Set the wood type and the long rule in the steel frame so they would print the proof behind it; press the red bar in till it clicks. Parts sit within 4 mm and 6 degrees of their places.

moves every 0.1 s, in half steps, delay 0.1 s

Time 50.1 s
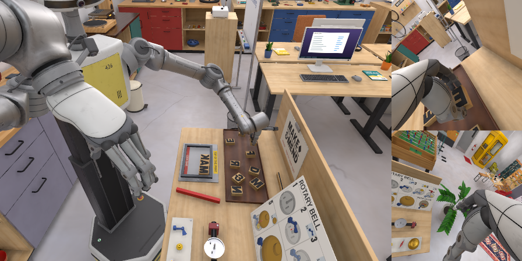C538 R470574318500600500585500447104t509490633i525612635m507613635r489613631e379569309 L580710497501600500487501401046t513482634i526420635m507419635r489455563e518629535

L390494477499568502500t501486498r500499498e475484572
L389498475499570502500t501486498r500499499e477484561
L389500475501570503500t501486498e478484552
L389502475499570502500t501486498e479484546
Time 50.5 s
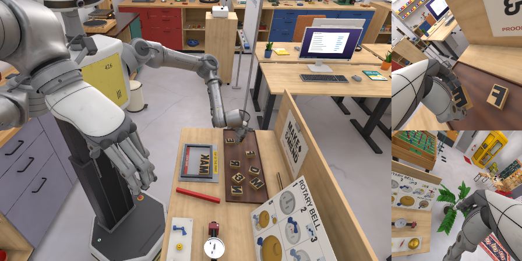C538 R470573318500600500585500447104t509490633i525612635m507613635r489613631e379569309 L557708492501600501441501419046t513482634i526420635m507419635r489454560e513625549

L389502475499570502500t501486498e478490540
L388500476499570502500t501486498e477494538
L389500475499572502500t501486498e479496534
L391502476499570502500t501486498e481498528
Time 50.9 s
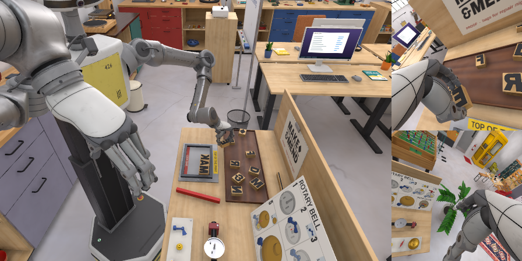C538 R470573318500600500585500447104t509490633i525612635m507613635r489613631e379569309 L531709486501600501406501465046t513482634i526420635m507419635r489454560e508623558

L399506478499564502500t501486498e482502522
L417512482499552502500t501486498
L446520488498534503500t501486498
L475524494499516502500t501486498
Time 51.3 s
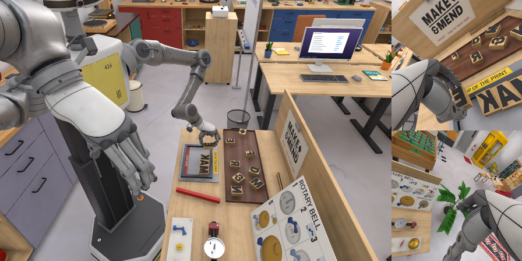C538 R470573318500600500585500447104t509490633i525612635m507613635r489613631e379569309 L514711482500600500400500502046t513482634i526420635m507419635r489454560e505625561

L491516499t501486498
L496506502499502502500t501486498
Lt501486498
L497498501t501486498
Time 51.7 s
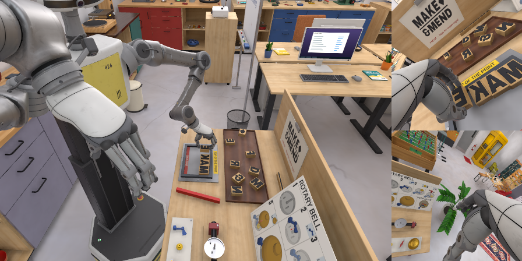C538 R470574318500600500585500447104t509490633i525612635m507613635r489613631e379569309 L514713482500600500400500505046t513482634i526420635m507419635r489454560e504626561

Lt501486498
Lt501486498
L500498500t501486498
Lt501486498
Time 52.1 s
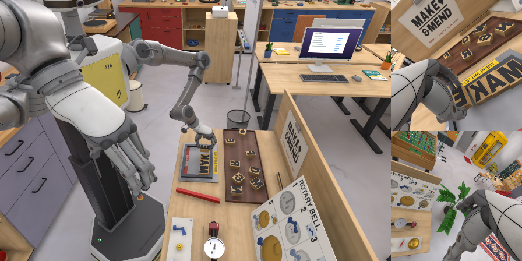C538 R470573318500600500585500447104t509490633i525612635m507613635r489613631e379569309 L514713481499600500400499505046t513482634i526420635m507419635r489454560e504626561

L500498500t501486498
Lt501486498
Lt501486498
Lt501486498
L497504501t501486498
L499514502500498500500t501486498
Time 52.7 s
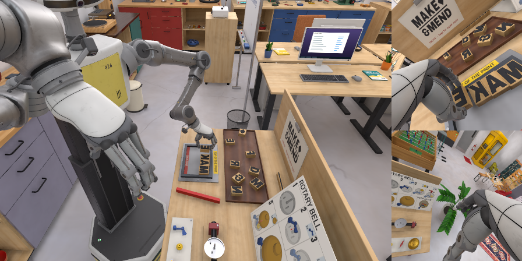C538 R470573318500600500585500447104t509490633i525612635m507613635r489613631e379569309 L514714481499600500400499505046t513482634i526420635m507419635r489454560e504626561

L498522503t501486498
L499526502499498497500t501486498
L499526502t501486498
L500522500t501486498
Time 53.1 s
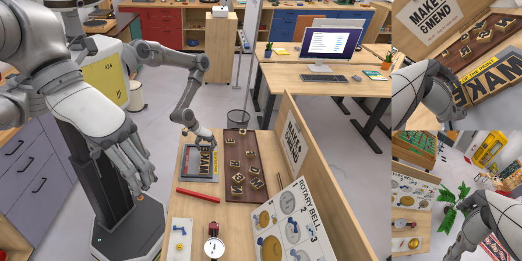C538 R470573318500600500585500447104t509490633i525612635m507613635r489613631e379569309 L514720482500600500400500503046t513482634i526420635m507419635r489454560e503630560

L500514496t501486498
L504506493t500486498e510502487
L503500495t501486498
Lt501485498
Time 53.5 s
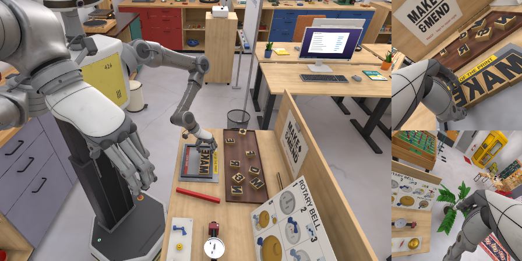C538 R470573318500600500585500447104t509490633i525612635m507613635r489613631e379569309 L515721480501600500400501503046t513482634i525420635m507420635r489454560e504631559

Lt501485498
Lt501485498
Lt501485498
Lt500492499i500503499m500503499
Lt500499500i500500501m500501500
L498496499t500501500i500499500m500499500
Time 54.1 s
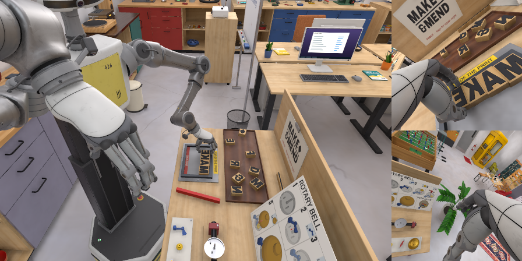C538 R470573318500600500585500447104t509490633i525612635m507613635r489613631e379569309 L515721480501600500400501503047t513483634i525420635m507420635r489454560e504631558

Li500499500
L497492501t500501500i500499500m500499500
L495486501i500499500m500499500
L495480501t499504500i500495500m500495500
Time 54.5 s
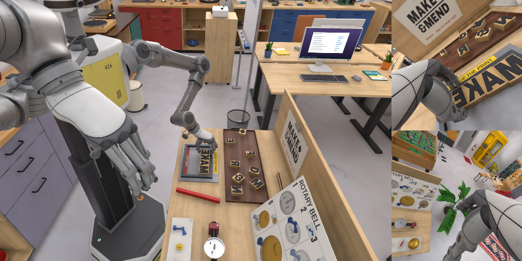C538 R470573318500600500585500447104t509490633i525612635m507613635r489613631e379569309 L514720480500600500400500503050t513484634i526418635m507418635r489454560e504630559

L497474501t499507500i500491500m500491500r500502505
L509466508499494502500t499509500i500489500m500488500r500501506
L528460524500482500500i500491500r500501506
L549464542500468500500t500503500r500501506
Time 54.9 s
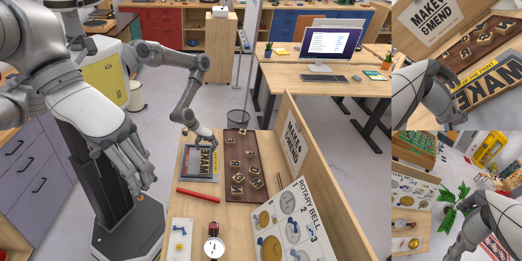C538 R470573318500600500585500447104t509490633i525612635m507613635r489613631e379569309 L517713482500600500400500497070t511493634i526407635m507406635r489455566e504626561

L566480557500458500500e506460513
L577494566500450500500r500501503e506466509
L582498569501448498500e507472504
L580498568501448498500
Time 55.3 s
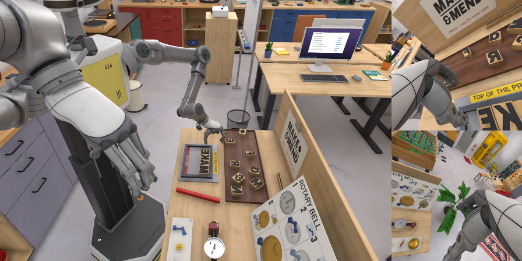C538 R470573318500600500585500447104t509490633i525612635m507613635r489613631e379569309 L531711494500600499405500468073t511494634i526405635m507405635r489457571e505618564

L580498568501448498500
L580498568500448500500
L582496569500448500500
L582496566503448499500e514496485
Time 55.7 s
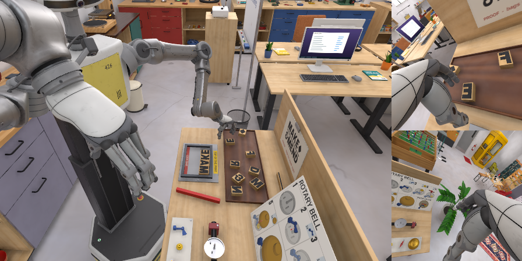C538 R470573318500600500585500447104t509490633i525612635m507613635r489613631e379569309 L551710510500600499428499431073t511494634i526405635m507405635r489457571e506614564

L582498566503448499500e518498478
L576500563501452498500e520502475
L568498558501456498500e517508475
L551500543501466498500
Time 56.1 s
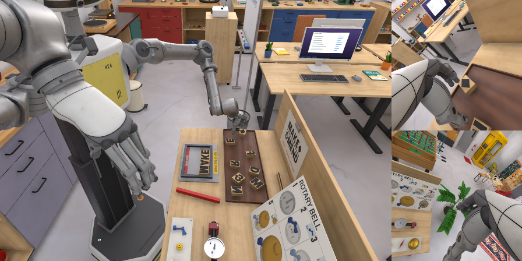C538 R470574318500600500585500447104t509490633i525612635m507613635r489613631e379569309 L566711522500600499454499411073t511494634i526405635m507405635r489457571e509614561

L532502529503480499500
L514502516503490499500
L503500507
hold
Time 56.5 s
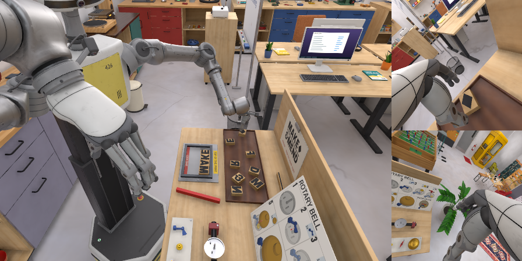C538 R470573318500600500585500447104t509490633i525612635m507613635r489613631e379569309 L572711528500600500467500406073t511494634i526405635m507405635r489457571e510616559

hold
hold
L498508499t500497500i500504500m500504500
L500520500t501496500i500505500m500505500
L500532500t501496500i500505500m500505500
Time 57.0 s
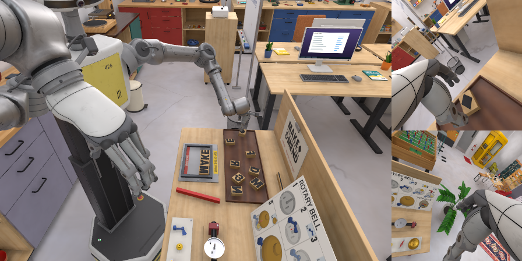C538 R470573318500600500585500447104t509490633i525612635m507613635r489613631e379569309 L573714527500600500467500406067t512492634i526408635m507408635r489457571e510617558

L499538502t501496500i500505500m500505500
L497536501t501496500i500505500m500505500
L497524501t501496500i500505500m500505500
L497512501t501496500i500505500m500505500
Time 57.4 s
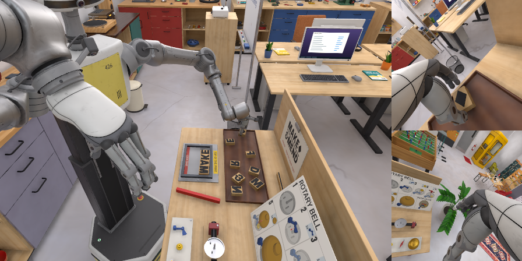C538 R470573318500600500585500447104t509490633i525612635m507613635r489613631e379569309 L573721528500600500467500406056t512487634i526414635m507414635r489457571e510622555

Lt501496500i500505500m500505500
Lt501496500i500505500m500505500
Lt501496500i500505500m500505500
Lt500501500i500502500m500501500
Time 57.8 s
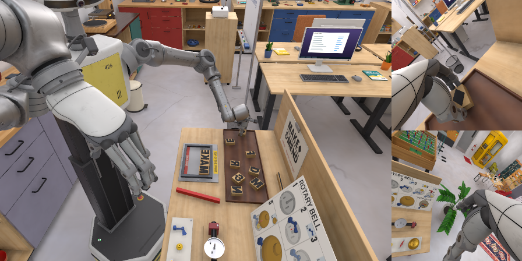C538 R470573318500600500585500447104t509490633i525612635m507613635r489613631e379569309 L573722528500600500467500406049t513484634i526419635m507419636r489457571e510623555

Lt500494499m500502499
Lt501488498i500504499m500504498r500499497
Lt501484498i499506499m500506498r500500497
L498494499t501486498r500500497
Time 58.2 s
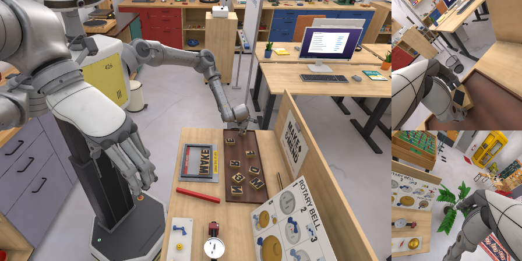C538 R470573318500600500585500447104t509490633i525612635m507613635r489613631e379569309 L573722528500600500467500406046t513482634i526420635m507420635r489456569e510623555

L498490499t501485498i499508498m499508498r500500497
L497482501t501486498r500500497
L496470500t501485498i499508499r500499497
L487450494500506500500t501485498r500499497
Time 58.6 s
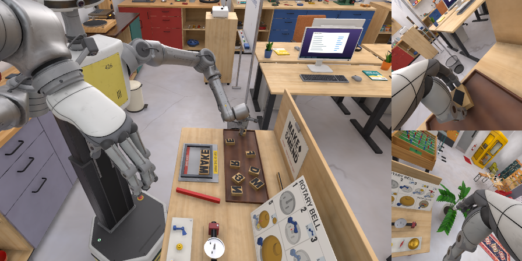C538 R470573318500600500585500447104t509490633i525612635m507613635r489613631e379569309 L573719528500600500467500406046t513482634i525420635m506420635r489456565e510621556

L473438486500514500500t501485498r500499497
L446452469500532500500t501485498r500499497e491456530
L421478452500548500500t501485498
L408492444499556502500t500485498r500499498
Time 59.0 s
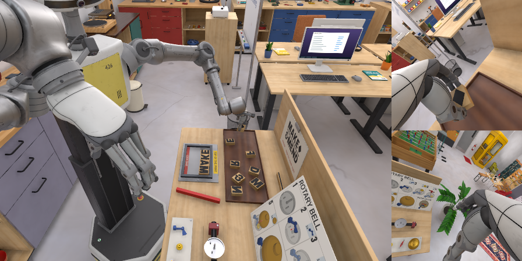C538 R470573318500600500585500447104t509490633i525612635m507613635r489613631e379569309 L563709521501600501447501415046t513482634i525420635m506420635r489455561e507612563

L406498443499556502500t500485498r500499499
L408502444499556502500t500485498
L406502443499558502500t500485498
L406502443499558502500t500485498m500507499e489506510
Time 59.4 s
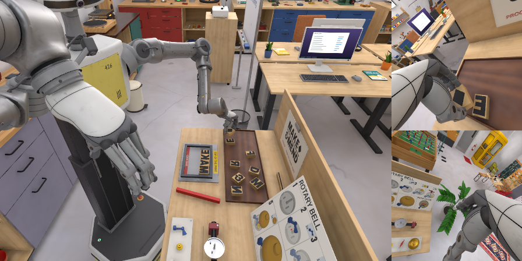C538 R470573318500600500585500447104t509490633i525612635m507613635r489613631e379569309 L543709509501600501417501444046t513482634i525420635m506420635r489454560e503612568

L406500443499558502500t500485498e491508506
L406500443499558502500t500485498e492512505
L407502445499556502500t500485498m500507498e492520502
L415508451497550501500t500485498e492526498
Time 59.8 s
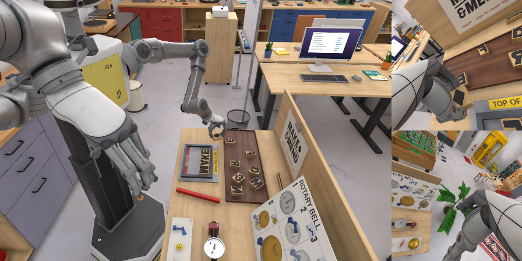C538 R470573318500600500585500447104t509490633i525612635m507613635r489613631e379569309 L524709497500600501401501483046t513482634i525420635m507420635r489454560e501615569

L430516457497542501500t500485498
L457522474499528502500t500485498i500507499
L478524489t500485498
L492514498500504500500t500485498
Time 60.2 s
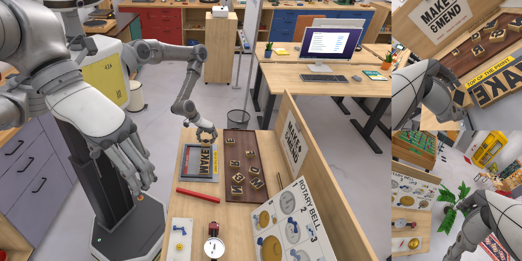C538 R470573318500600500585500447104t509490633i525612635m507613635r489613631e379569309 L514712491500600500400500504046t513482634i526420635m507420635r489454560e500620568

L497504501t500485498
Lt499485498
Lt499485498
L497500501499500502500t499485498
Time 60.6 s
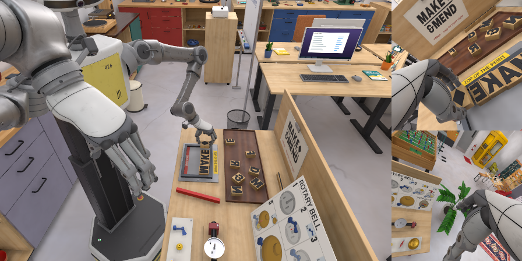C538 R470573318500600500585500447104t509490633i525612635m507613635r489613631e379569309 L514714491500600500400500505046t513482634i526420636m507420635r489454560e500621568

L499510502t499485498
L501518503497500501500t499485498
L500516500t499485498
L500510496t499485497
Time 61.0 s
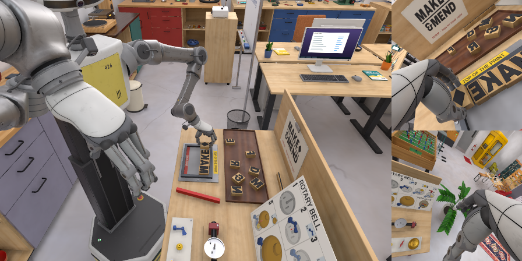C538 R470573318500600500585500447104t509490633i525612635m507613635r489613631e379569309 L514717490499600499400500505046t513482634i526420636m507420635r489454560e499622568

L500506493t499485497
L499508495t499485497
L498510499t499485498
L500514500t499485498
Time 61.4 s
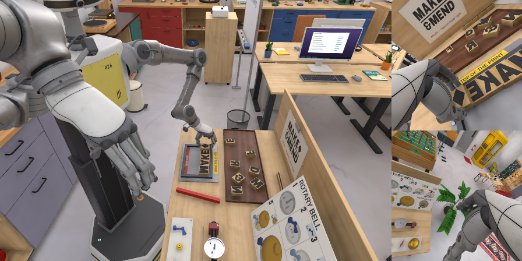C538 R470573318500600500585500447104t509490633i525612635m507613635r489613631e379569309 L514719490500600499400500505046t513482634i526420636m507420635r489454560e499624567

L502512501t499485498
L503510499t499485498
Lt499485498
Lt499484498
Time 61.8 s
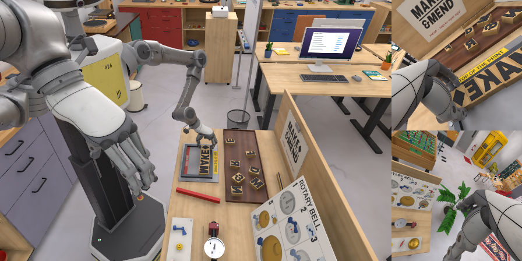C538 R470573318500600500585500447104t509490633i525612635m507613635r489613631e379569309 L515721490500600499400500505046t513483634i526421635m507421635r489454560e499626567

Lt499484498
Lt499484498
Lt499488498i499505499m500504499
Lt500496500i500502500m500502500
L497498501t500501500i500499500m500499500
hold
L497494501i500499500m500499500
L495488501t500501500i500499500m500499500e507490497
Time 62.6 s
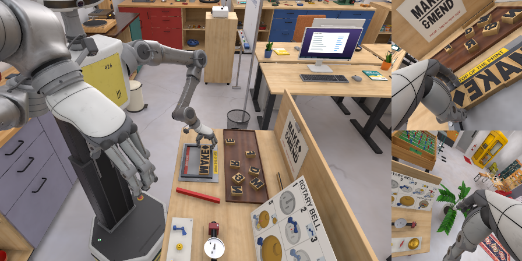C538 R470573318500600500585500447104t509490633i525612635m507613635r489613631e379569309 L515721489500600499400500505049t513485634i526420635m507420635r489454560e499625567

L495484501t500503500i500497500m500497500
L497476501t499504500i500494500m500494500r500501503
L501470498t500502500r500502506
L519462481499500497500t500499500r500503507
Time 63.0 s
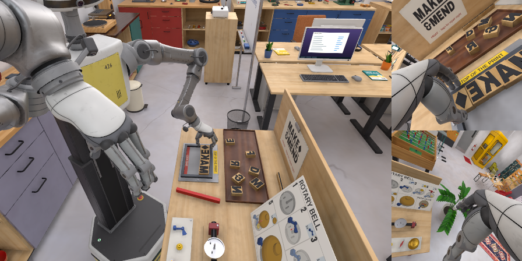C538 R470573318500600500585500447104t509490633i525612635m507613635r489613631e379569309 L515716489500600499400500505058t512488634i526414635m507414635r489455563e500622567

L539460463499500495500t500498500r500502507
L559472445501500491500t500498500e535506458
L574488433500500488500r500500503e539520444
L580496427500500488500t500499500e537526439
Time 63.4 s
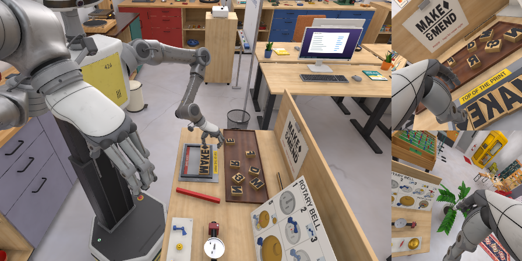C538 R470573318500600500585500447104t509490633i525612635m507613635r489613631e379569309 L527710478505600499400506505057t513486634i526413635m507413635r489457570e506623560

L580498427500502488500e531530437
L577496427498502487500e531526434
L577496427499500486500e529526433
L579496429499500486500e527524430
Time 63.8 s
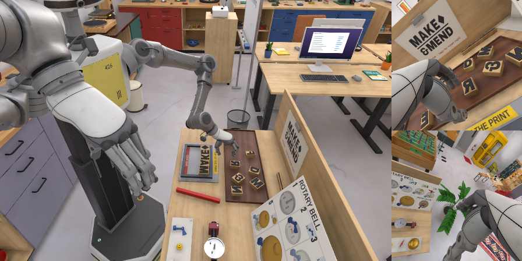C538 R470573318500600500585500447104t509490633i525612635m507613635r489613631e379569309 L547710460515599499401515506056t513486634i526413635m507413635r489457571e513629546

L580498427498502487500e525522428
L579498429498502487500e522520429
L579498429499500486500e520520425
L580496430498500485500e516520421
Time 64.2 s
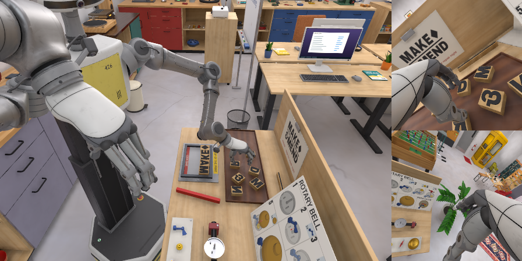C538 R470573318500600500585500447104t509490633i525612635m507613635r489613631e379569309 L563710447523597499403523506056t513486634i526413635m507413635r489457571e518633531

L579496429498502487500e512520418
L579496429498502487500e511518413
L578498430497500486500e507516411
L573498434498500487500e504514413
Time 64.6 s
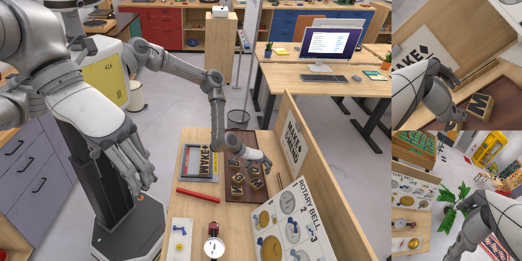C538 R470573318500600500585500447104t509490633i525612635m507613635r489613631e379569309 L583710429532595497405532506056t513486634i526413635m507413635r489457571e520636514

L563498442498502487500e500514420
L546498460499502490500
L528496477500500493500
L511498493
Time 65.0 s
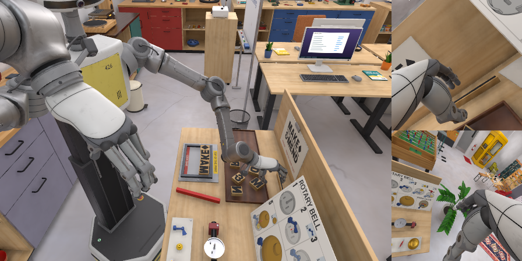C538 R470574318500600500585500447104t509490633i525612635m507613635r489613631e379569309 L592710420537593498407537507056t513486634i526413635m507413635r489457571e520637501

hold
hold
hold
hold
hold
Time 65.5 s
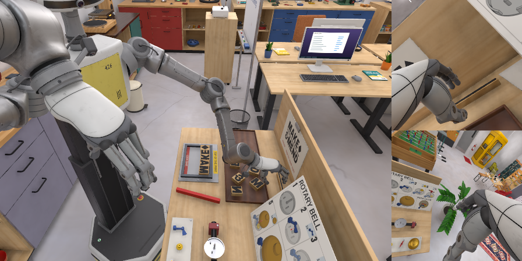C538 R470573318500600500585500447104t509490633i525612635m507613635r489613631e379569309 L592710421537593497407537507056t513486634i526413635m507413635r489457571e520638501

hold
L499498506
hold
hold
hold
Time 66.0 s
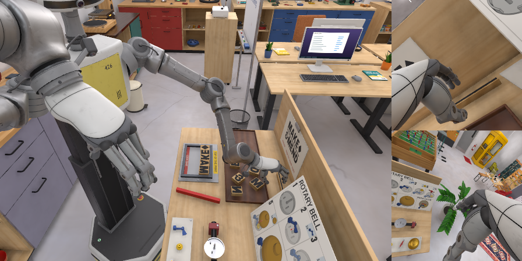C538 R470573318500600500585500447104t509490633i525612635m507613635r489613631e379569309 L592710421537593497408537507056t513486634i526413635m507413635r489457571e520638501

hold
L504500500t501497500i500504500m500503500
L512502500t501495500i500505500m500505500
L523506500i500505500m500505500
L531510500t501496500i500505500m500505500
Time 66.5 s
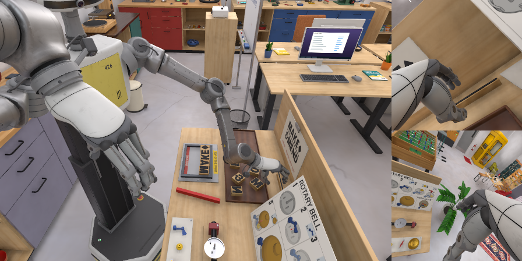C538 R470573318500600500585500447104t509490633i525612635m507613635r489613631e379569309 L595711421537593498407537507048t513482634i526418635m507418635r489457571e520638499

L536510499t501496500m500504500
L535510500t501496500
L525506501t500496500i500502500m500502500
L515504502t500499500i500501500m500501500
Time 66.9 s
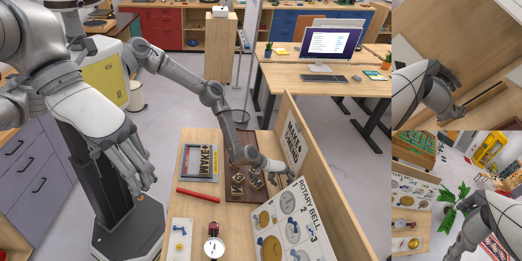C538 R470574318500600500585500447104t509490633i525612635m507613635r489613631e379569309 L602713420537593497407537507040t514478634i526421635m507422635r489457571e519639494

hold
Li500499500m500499500
hold
hold
